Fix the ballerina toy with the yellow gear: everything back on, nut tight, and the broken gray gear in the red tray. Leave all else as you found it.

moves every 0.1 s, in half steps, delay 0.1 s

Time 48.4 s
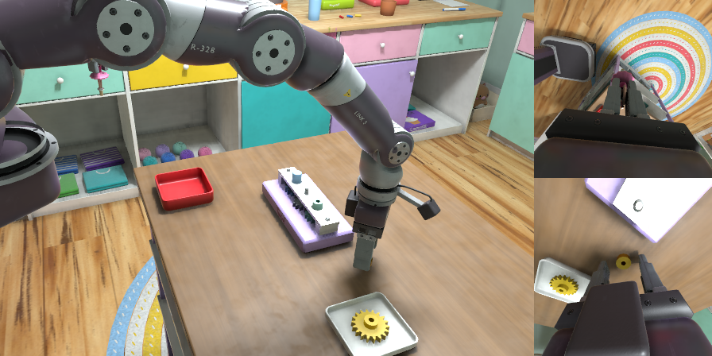C533 R548643409501600500539499592054e499540391 L402600518500600500562500579015e379494475

R494410509498532502500
R483426529498536502500
R468452550498540502500
R455478569498542502500
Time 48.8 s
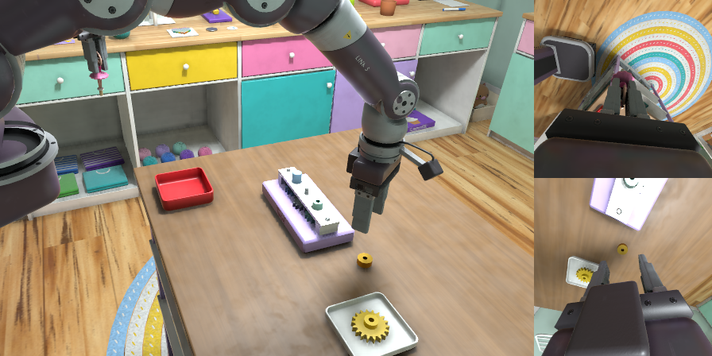C533 R546625412501600500559499581054e496524392 L402600518500600500562500579015e379494475

R449498578500540502500
R446508583500538500500
R446510583500538500500
R451510578500536502500
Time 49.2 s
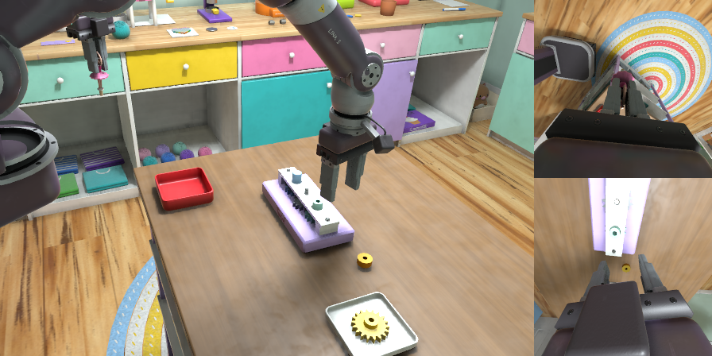C533 R535622429501600500581499559054e489520402 L402600518500600500562500579015e379494475

R455510569500532502500
R468508550500522502500
R481504530502514502500
R492502514
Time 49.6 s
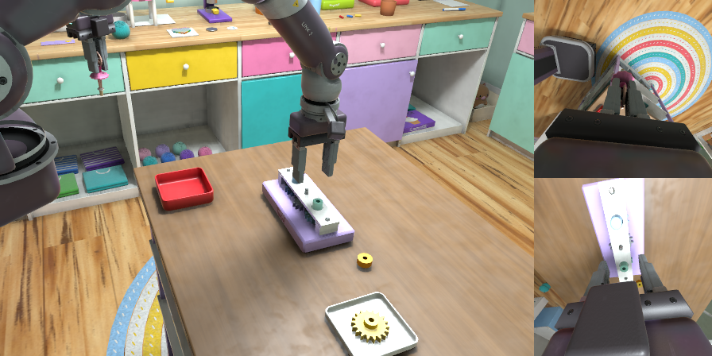C533 R525624443500600499592500538054e484521411 L402600518500600500562500579015e380494475

R499502504500502500500
hold
hold
hold
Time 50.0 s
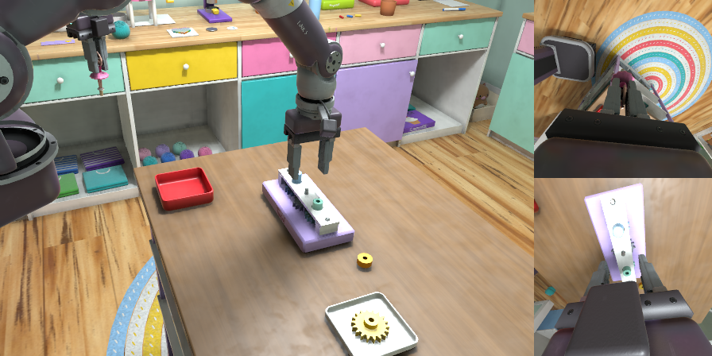C533 R524624445500600500594500535054e483522412 L402600518500600500562500579015e380494475

hold
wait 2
R504514499
R504530499
R504546499
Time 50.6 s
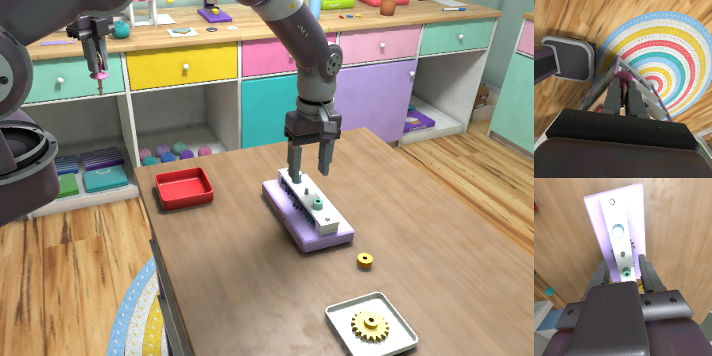C533 R524626445500600500594500535054e483522412 L402600518500600500562500579015e379494475

R504552501
R504548499
R504534499
R502518500
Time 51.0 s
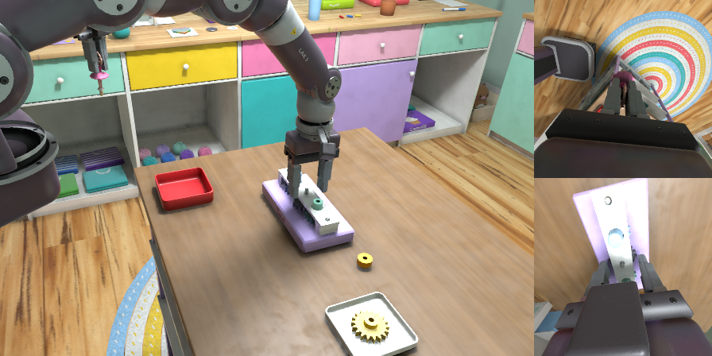C533 R524637445500600500594500535054e485532413 L402600518500600500562500579015e379494475

hold
R502502502
hold
hold
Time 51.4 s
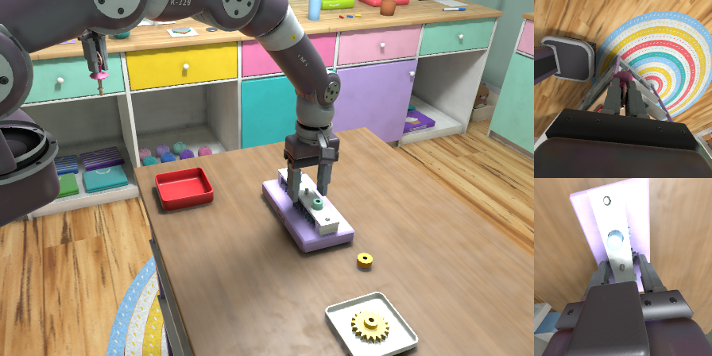C533 R524637445500600500594500535054e485533413 L402600518500600500562500579015e380494475

R502500500500500500460
R502500500500500500460
R502502500500500500460
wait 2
R502500500500500502460
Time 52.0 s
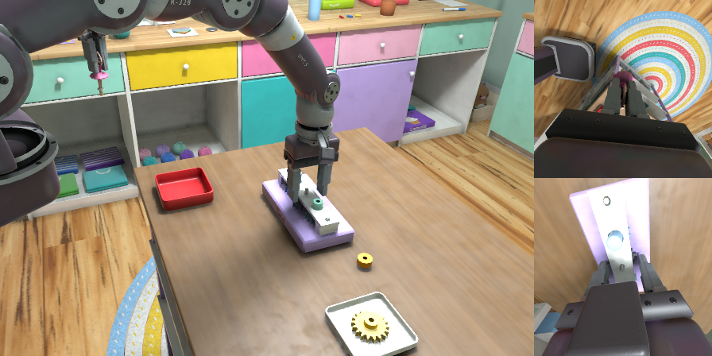C533 R524637445500600500594500535049e485533413 L402600518500600500562500579015e380494475

R504500499500500502490
R502502500500500500490
R502500500500500500490
R502492500
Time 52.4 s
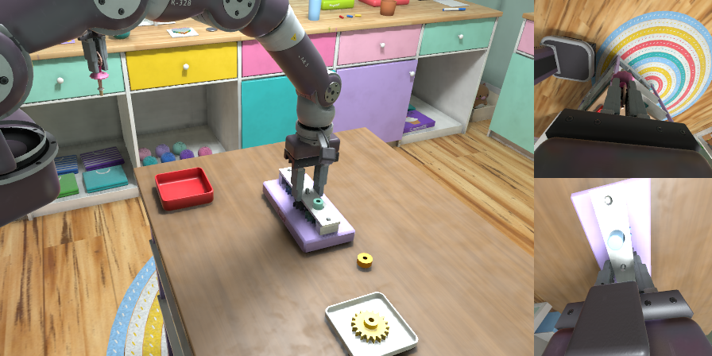C533 R524637445500600500594500535038e485533413 L402600518500600500562500579015e380494475

R502482500
R502474500
R502468500500500500500
R502470500
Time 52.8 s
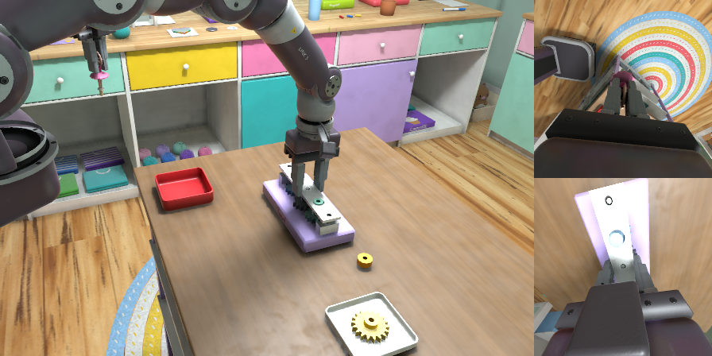C533 R524633445500600500594500535038e485528412 L402600518500600500562500579015e380494475

R502478500
R502490500
R502498500
hold
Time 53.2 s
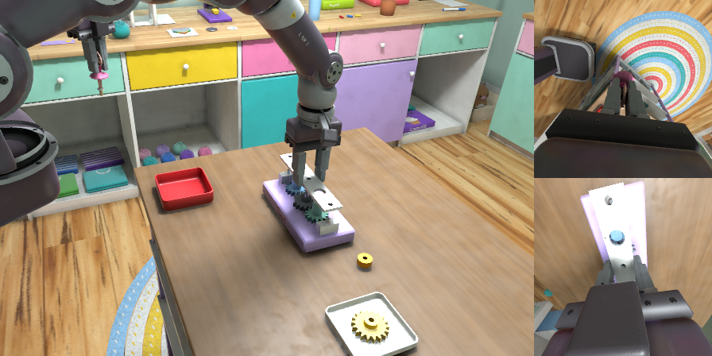C533 R524628445500600500594500535038e484525412 L402600518500600500562500579015e380494475

hold
R498488498
R489476496
R465480486500500500500
R439490474
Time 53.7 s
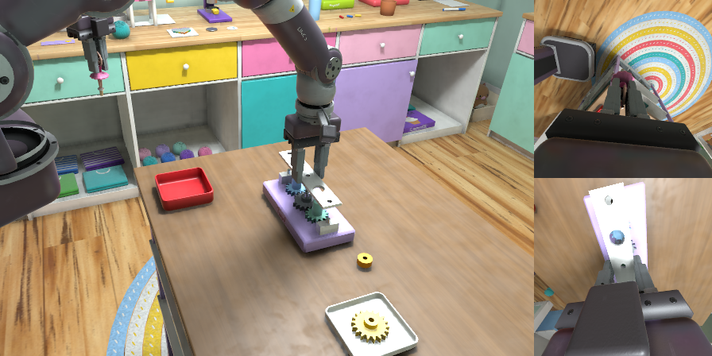C533 R523626445500600500594500535038e483522412 L402600518500600500562500579015e380494475

R419496466
R410506463
R421530467
R445556475
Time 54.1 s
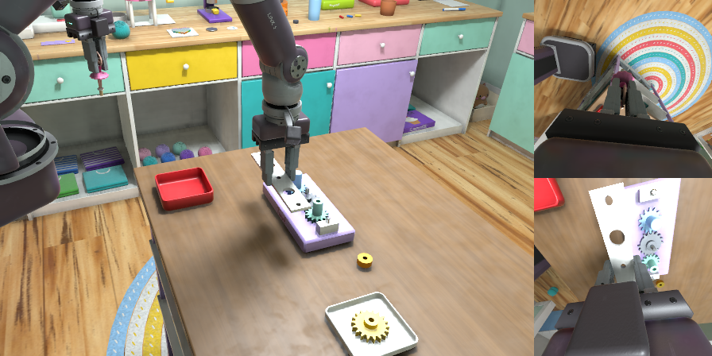C533 R506625439501600501593499536038e476511410 L402600518500600500562500579015e380494475

R471582487
R491594497
R502580502
R504558501
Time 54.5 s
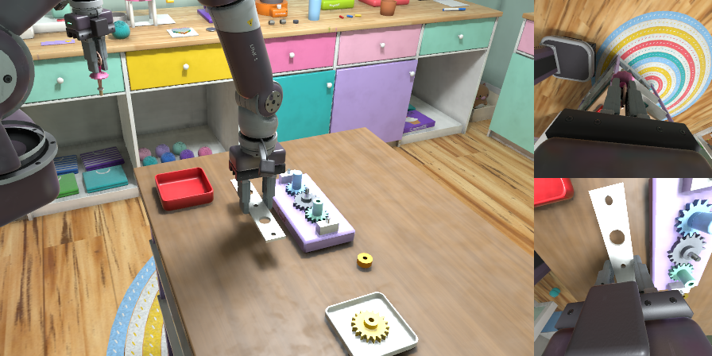C533 R498641435499600500593501535038e476521413 L402600518500600500562500579015e380494475

R502538500
R502524500
R504512499
hold
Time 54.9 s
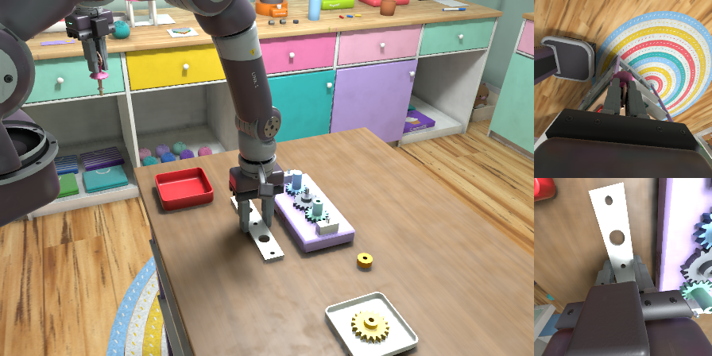C533 R498650435500600500593500535038e478529415 L402600518500600500562500579015e380494475

hold
R502502502
R502502502500500500517
hold
hold
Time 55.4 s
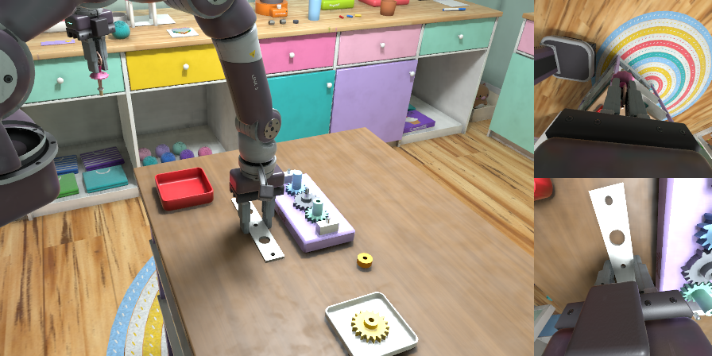C533 R498650435500600500593500535039e478529415 L402600518500600500562500579015e380494475

hold
R504500499
R502490500
R500476500
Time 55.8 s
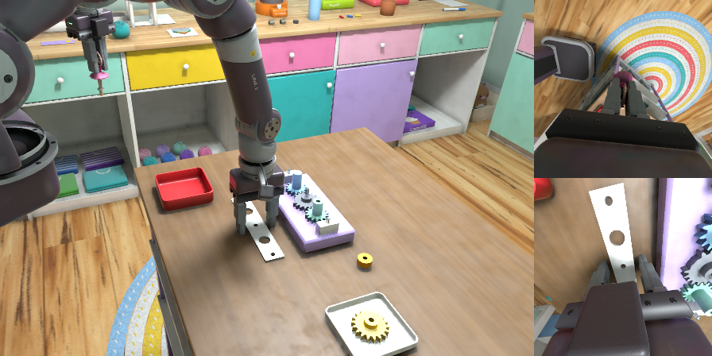C533 R498650435500600500593500535055e478529415 L402600518500600500562500579015e380494475

R500452500
R502430500
R508418501
R515418503500500502496
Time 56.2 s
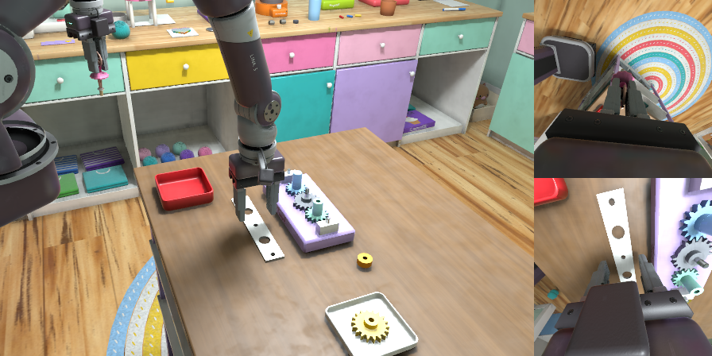C533 R498640436501600500593499535055e476520413 L402600518500600500562500579015e380494475

R537434512
R559456522
R579480531
R587498533
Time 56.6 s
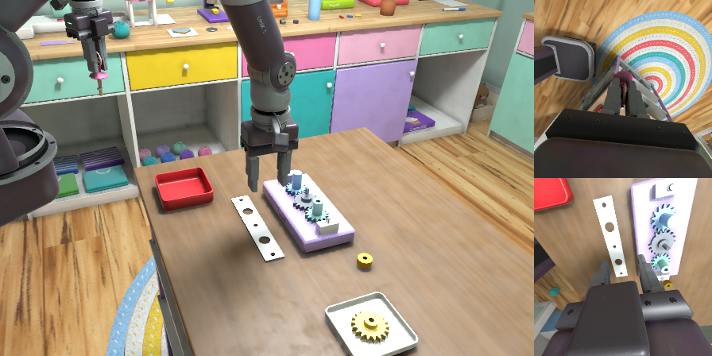C533 R506625438500600501594500535051e476511410 L402600518500600500562500579015e379494475

R581506530
R565510523
R539516515
R519520507
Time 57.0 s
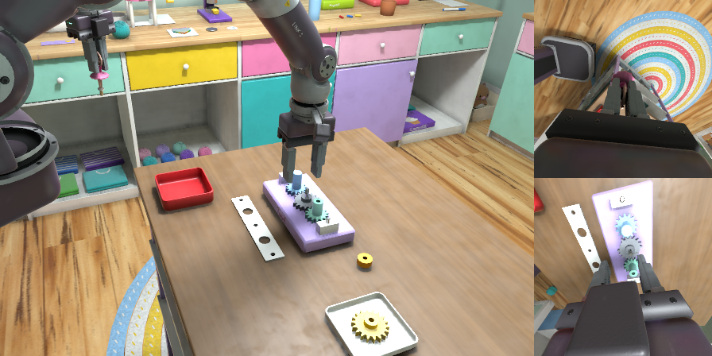C533 R522626444499600500594501535051e483521411 L402600518500600500562500579015e380494475

R509516503
hold
hold
hold
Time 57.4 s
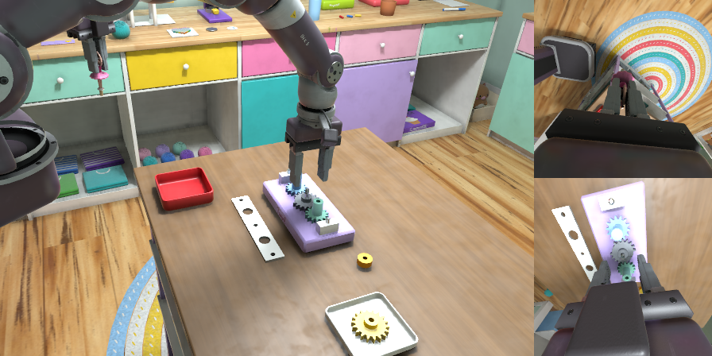C533 R524628445500600500594500535051e484525412 L402600518500600500562500579015e379494475

hold
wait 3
R502512500500500500485
R502524500
R504538501
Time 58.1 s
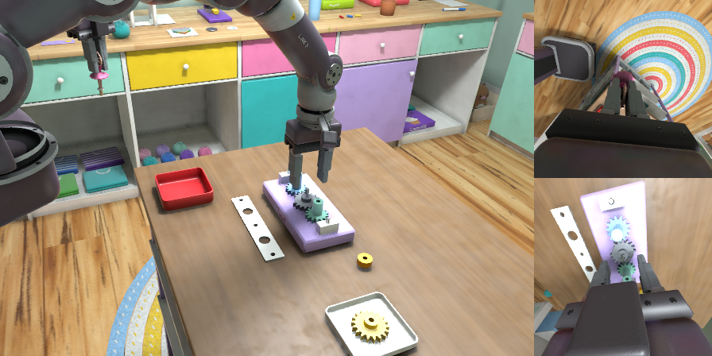C533 R524630445500600500594500535051e484526412 L402600518500600500562500579015e379494475

R504546501
R502542500
R502528502
R502514502
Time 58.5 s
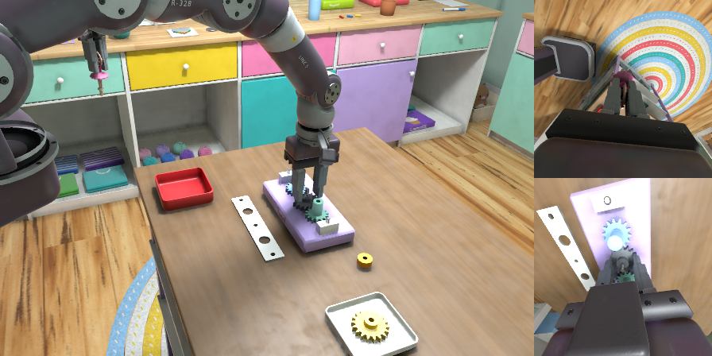C533 R524639445500600500594500535036e485534413 L402600518500600500562500579015e379494475

hold
hold
R502502500500500500465
hold
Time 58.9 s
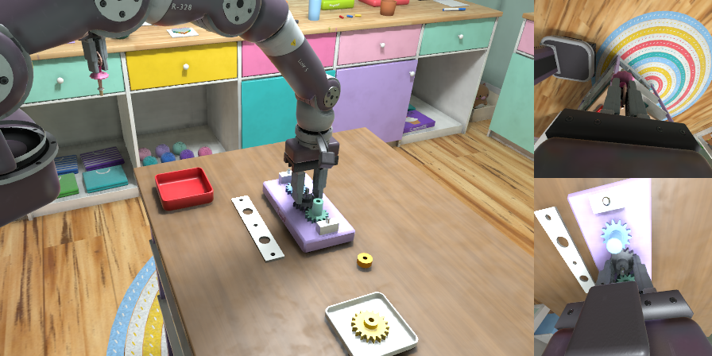C533 R524639445500600500594500535021e485535413 L402600518500600500562500579015e380494475

R504502499
hold
R504500499
R504490499
R502478500
R502466500
